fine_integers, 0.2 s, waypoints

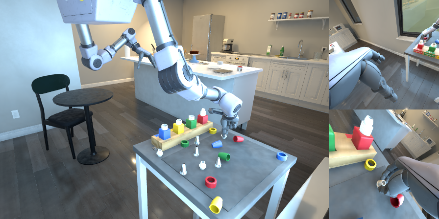R 387 -412 882, 0 0 -100, 95 31 0, 15, tips 15 32 125, 22 62 125, 5 61 126, -11 40 66, -27 38 59. L 460 194 1146, -18 -26 -95, -77 64 -3, 96, tips 15 12 123, 26 -105 124, 5 -106 125, -16 -106 122, -40 -102 103. Base. Camera -470 -720 1347, 72 59 -37, 63 -77 1
38743,-41236,88189,18499,25356,-30,1477,1483,3173,12462,2183,6234,12491,500,6067,12559,-1130,3997,6584,-2709,3781,5915,45989,19418,114601,12009,-25886,2418,9600,1504,1199,12309,2592,-10543,12444,500,-10619,12530,-1612,-10634,12168,-3972,-10202,10318,0,0,0

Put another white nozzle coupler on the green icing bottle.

38722,-41233,88366,18503,25357,-27,10,1582,4381,12118,2182,5781,12419,500,5734,12389,-1130,3997,6336,-2709,3781,5616,45980,19416,114601,12008,-25885,2418,9600,1500,1196,12309,2592,-10542,12444,500,-10618,12530,-1612,-10633,12168,-3972,-10202,10319,12,9,0
